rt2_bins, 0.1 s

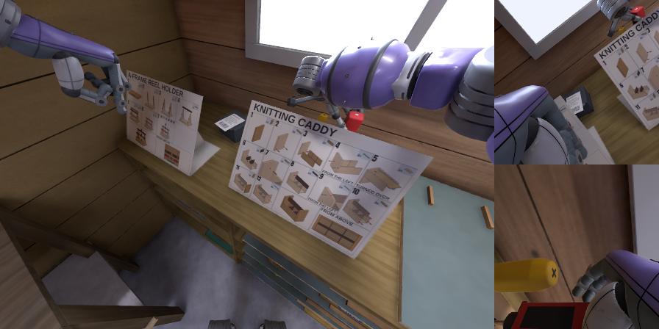R 610 -314 196, -32 -60 -73, 82 -57 10, 62, tips 15 8 125, 21 85 125, 4 85 125, -13 86 121. L 446 247 335, 0 0 -100, -82 57 0, 0, tips 21 -44 80, 17 -47 124, 6 -43 75, -10 -41 66. Base. Head 1 49. Camera 161 1 500, 66 1 -75, 1 -100 0

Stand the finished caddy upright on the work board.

0 127 128 143 129 128 130 91 128 128 128 128 128 128 128 128 128 128 128 128 128 128 128 128 128 128 255 128 128 128 128 128 128 128 128 128 128 128 128 128 128 128 128 128
